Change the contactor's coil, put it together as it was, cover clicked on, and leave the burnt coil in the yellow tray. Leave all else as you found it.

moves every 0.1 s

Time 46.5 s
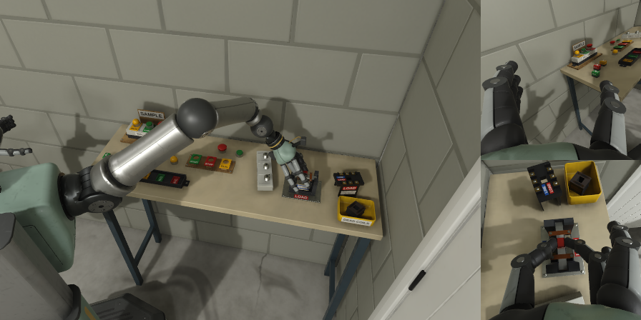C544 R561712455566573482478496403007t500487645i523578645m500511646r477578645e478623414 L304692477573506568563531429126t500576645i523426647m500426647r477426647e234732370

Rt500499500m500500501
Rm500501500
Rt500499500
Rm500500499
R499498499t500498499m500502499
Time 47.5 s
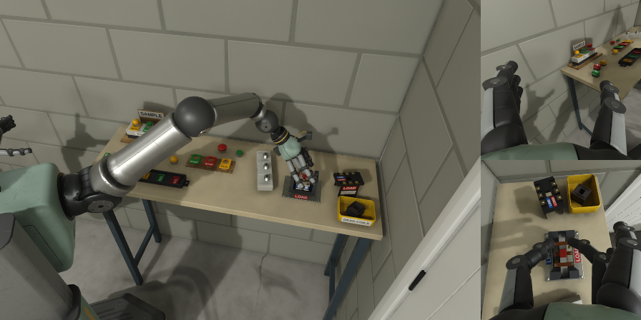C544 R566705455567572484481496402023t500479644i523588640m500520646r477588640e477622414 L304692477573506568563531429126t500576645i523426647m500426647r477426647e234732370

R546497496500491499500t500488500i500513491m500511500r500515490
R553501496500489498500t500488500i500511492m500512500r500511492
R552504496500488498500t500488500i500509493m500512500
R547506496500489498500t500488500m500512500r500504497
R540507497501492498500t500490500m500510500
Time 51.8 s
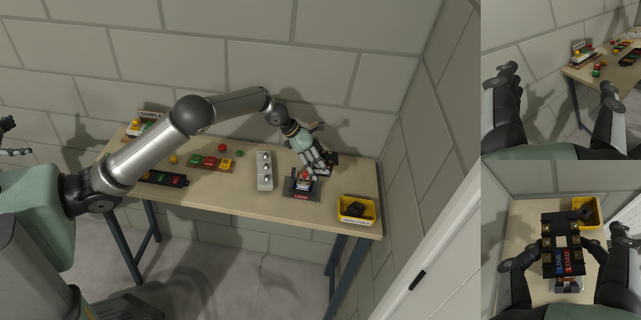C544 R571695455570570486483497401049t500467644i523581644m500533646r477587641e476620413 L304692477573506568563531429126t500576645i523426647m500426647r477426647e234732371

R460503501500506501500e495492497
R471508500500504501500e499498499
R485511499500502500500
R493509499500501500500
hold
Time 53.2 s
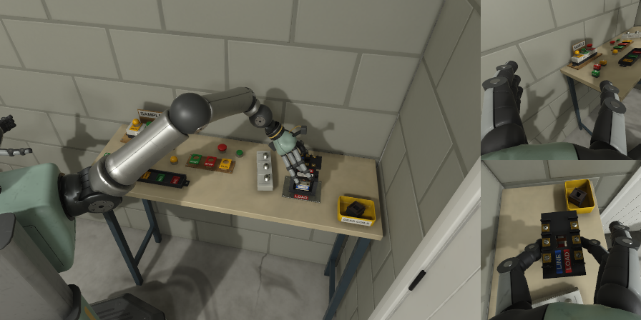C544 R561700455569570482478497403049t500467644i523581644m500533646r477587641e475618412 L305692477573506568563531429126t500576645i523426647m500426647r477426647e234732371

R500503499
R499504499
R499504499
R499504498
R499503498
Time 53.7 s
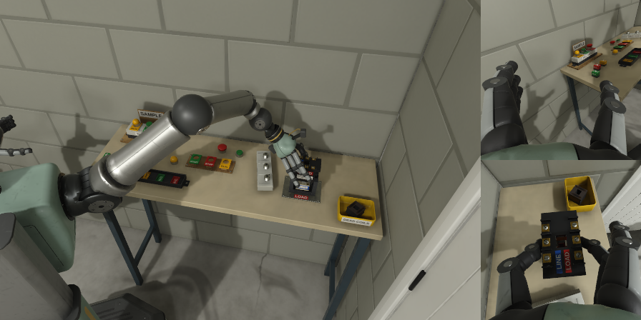C544 R561703455569570482477498403049t500467644i523581644m500533646r477587641e476620413 L305692477573506568563531429126t500576645i523426647m500426647r477426647e234732371

hold
R499499499
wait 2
R499504499
R499510499
R499515499
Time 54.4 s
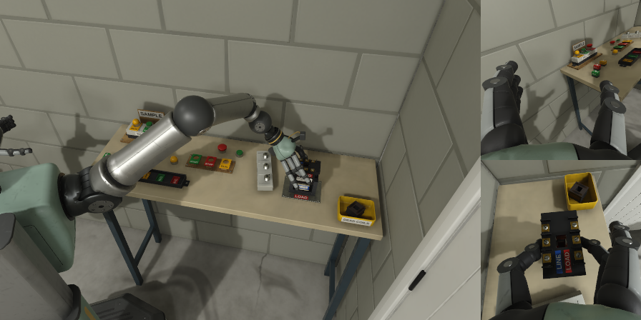C544 R561707456569570482477498403049t500467644i523581644m500533646r477587641e477621414 L305692477573506568563531429126t500576645i523426647m500426647r477426647e234732371

R499518499
R499518498
R499517498
R499514499
R499511499
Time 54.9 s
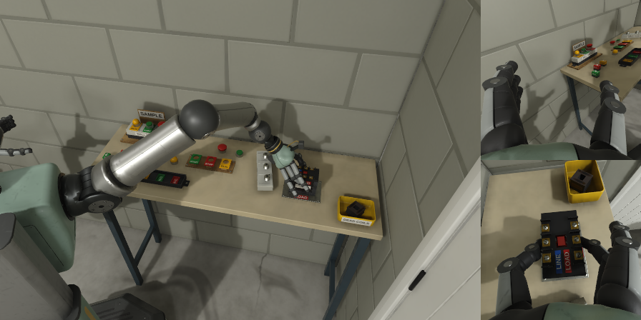C544 R561716456569570482477498403049t500467644i523581644m500533646r477587641e479625416 L304692477573506568563531429126t500576645i523426647m500426647r477426647e234732371

R498510499
R498513499
R499515499
hold
R498512499
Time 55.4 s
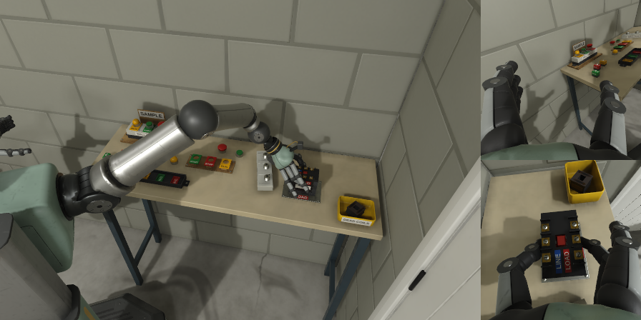C544 R561716456570569482477498403048t500467644i523581644m500533645r477587641e480626416 L304692477573506568564531429126t500576645i523426647m500426647r477426647e234732371

R498508499
R498505499
R498501499
R498499498
R498497498
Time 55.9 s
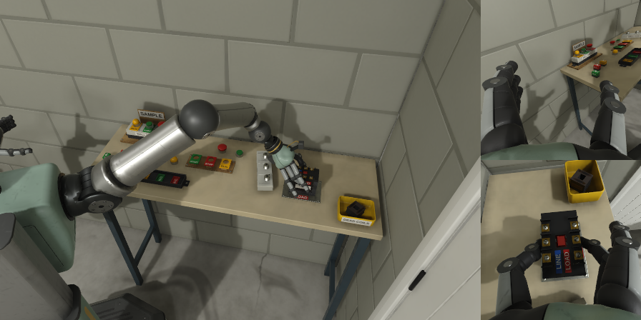C544 R561716456569570482477497403048t500467644i523581644m500533646r477587641e479626416 L305692477573506568563531429126t500576645i523426647m500426647r477426647e234732371

hold
R498497498500500500500
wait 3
R498498499t500522494m500467489
R498499499t500501500m500499500
Rt500499500m500500501
hold
Rt500500499m500499500
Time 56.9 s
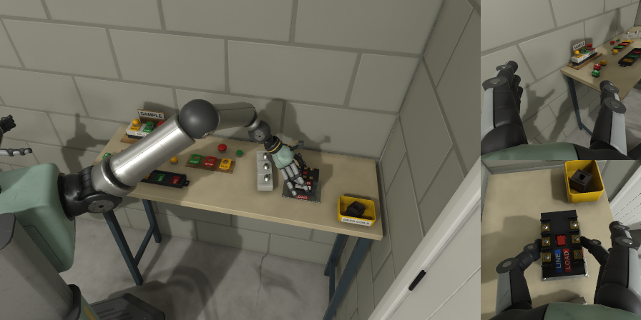C544 R561716456569570481477497403054t500464644i523581644m500535647r477587641e479625416 L304692477573506568563531429126t500576645i523426647m500426647r477426647e234732371

Rm500500499
R500498498t500499500m500501499
R500490498t500494500i500505497m500505499r500504498
R499479499t500489501i500513492m500509500r500508494
R496470500t500487501i500514492m500511501
R493466500t500488501i500513491m500511501r500506496
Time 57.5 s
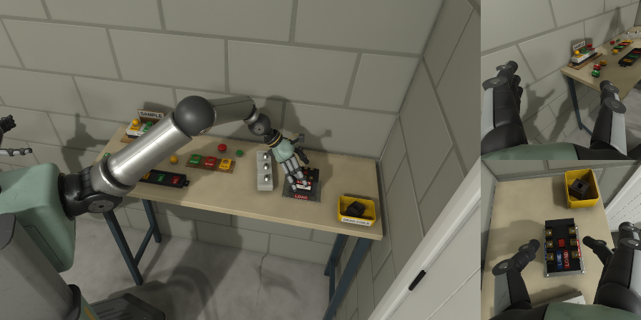C544 R560707456569570482477497403074t500454645i523593637m500545646r477590639e477622414 L304692477573506568563531429126t500576645i523426647m500426647r477426647e234732371

R486463502t500489500i500510492m500511500r500512490
R479461504t500489500i500507494m500511500
R477463505t500488500i500505496m500512500r500509493
R479467504t500487500m500512500
R486474503t500487500i500501499m500511500
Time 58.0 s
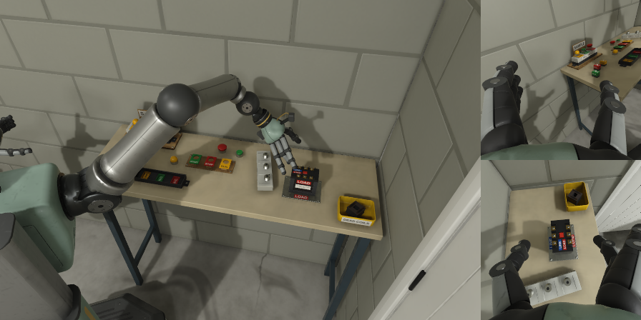C544 R550688458569570482477497403108t500437645i523602629m500563647r477601631e469612411 L304692477573506568563531429126t500576645i523426647m500426647r477426647e234732371

R493482501t500490500m500511500r500502498
R498491499t500492501m500509500
Rt500493500
hold
Rt500497499
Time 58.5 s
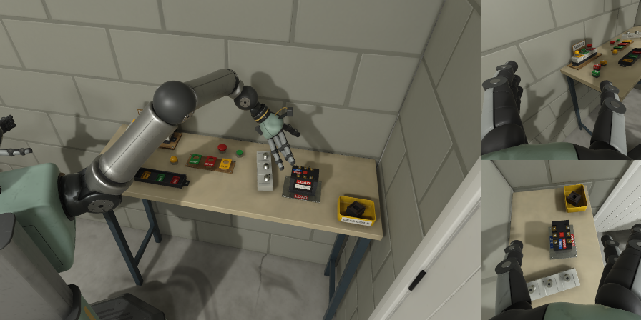C544 R549685459569570482477497403126t500425645i523602629m500574647r477602629e467610411 L305692477573506568563531429126t500576645i523426647m500426647r477426647e234732371

hold
hold
hold
hold
hold
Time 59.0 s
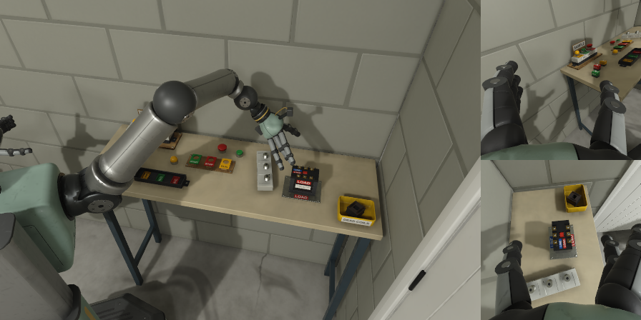C544 R549685459569570482477497403126t500425645i523602629m500574647r477602629e467610411 L305692477573506568563531429126t500576645i523426647m500426647r477426647e234732371

hold
hold
hold
hold
hold
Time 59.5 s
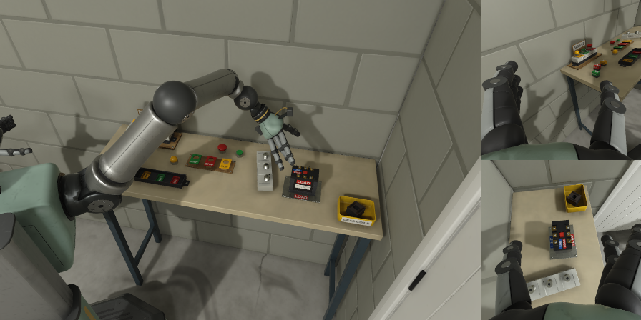C544 R549685459569570482477497403126t500425645i523602629m500574647r477602629e467610411 L305692477573506568563531429126t500576645i523426647m500426647r477426647e234732371

done
